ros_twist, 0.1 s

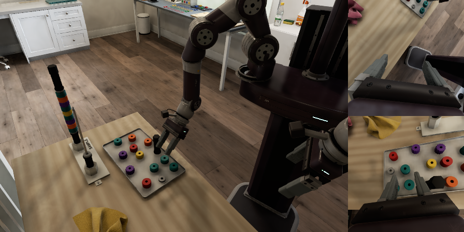R 358 -393 88, 66 -13 -74, -20 -98 -1, 45. L 421 60 327, -5 -40 -92, -98 -16 12, 94. Base. Camera 873 60 763, -63 -49 -60, -61 79 0

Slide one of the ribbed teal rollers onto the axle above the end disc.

right_twist: {linear: {x: -0.001, y: -0.001, z: -0.041}, angular: {x: 0.00, y: 0.00, z: 0.00}}
right_gripper: {position: 0.045}
left_twist: {linear: {x: 0.000, y: 0.000, z: 0.000}, angular: {x: 0.00, y: 0.00, z: 0.00}}
left_gripper: {position: 0.094}
cmd_vel: {linear: {x: 0.000, y: 0.000}, angular: {z: 0.00}}
